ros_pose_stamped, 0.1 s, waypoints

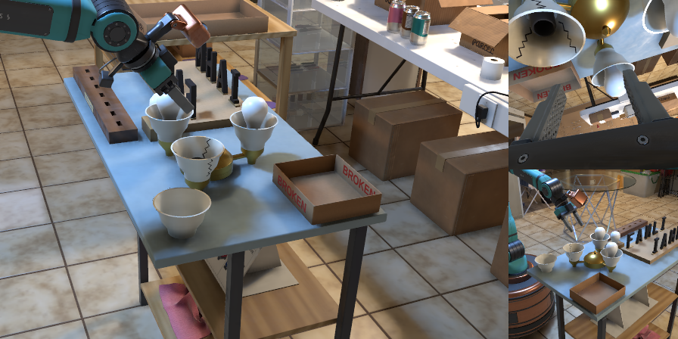R 676 43 206, 63 13 -77, -4 99 13, 62. Camera 261 -1155 726, 39 79 -47, 91 -42 5
pose: {position: {x: 0.6764, y: 0.0430, z: 0.2059}, orientation: {x: 0.001, y: 0.940, z: 0.070, w: 0.333}}
gripper: {position: 0.0624}

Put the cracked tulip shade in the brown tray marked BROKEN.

pose: {position: {x: 0.6621, y: -0.0202, z: 0.1873}, orientation: {x: 0.131, y: 0.922, z: 0.114, w: 0.345}}
gripper: {position: 0.0604}
